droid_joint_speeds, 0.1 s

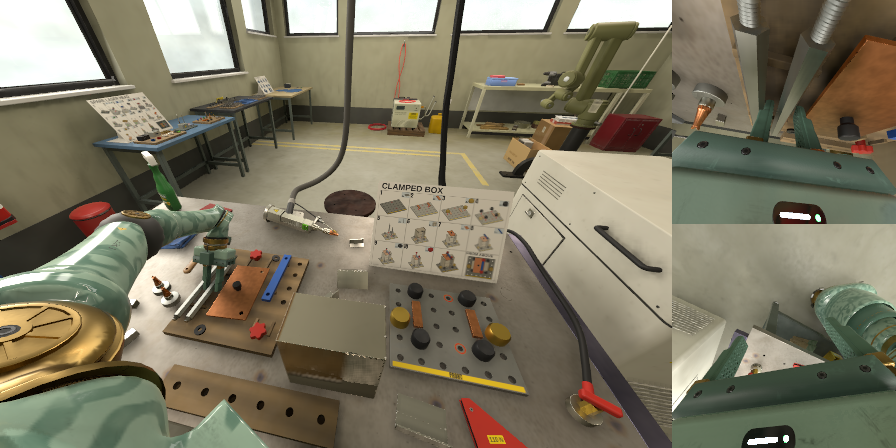R joints 49 120 -53 129 -101 84 -75, 267 -480 252, -1 0 -100, -91 42 1, 110. L joints 66 65 -92 43 -115 114 -42, 307 606 37, -52 -22 -82, 38 -92 0, 28. Torso joints 307. Base. Head 33 37. Camera 151 48 607, 67 44 -60, 55 -84 0

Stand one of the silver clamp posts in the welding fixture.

[0.00, -0.01, 0.01, 0.00, 0.00, 0.00, 0.00, 0.00, 0.00, -0.04, -0.02, -0.06, -0.01, 0.02, -0.07, 0.74, 0.000, 0.000, 0.000, 0.00, 0.00, 0.00]
